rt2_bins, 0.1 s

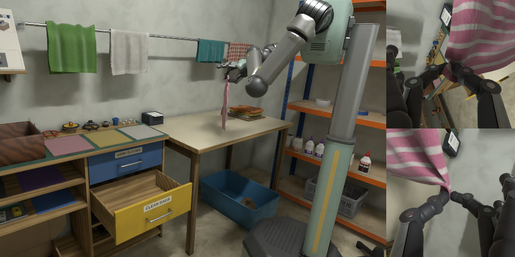R 613 -201 1146, 75 32 -57, 53 22 82, 0, tips 0 -10 144, 23 78 145, 0 6 145, -23 78 145. L 511 36 1142, 82 8 -56, -54 -22 -82, 0, tips 0 10 144, 23 -82 143, 0 -7 146, -23 -82 143. Base. Camera -141 1414 1286, 51 -81 -29, -84 -54 6

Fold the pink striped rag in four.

0 128 128 128 128 128 128 255 128 128 128 128 128 128 128 128 128 128 128 128 128 128 128 128 128 128 255 128 128 128 128 128 128 128 128 128 128 128 128 126 114 135
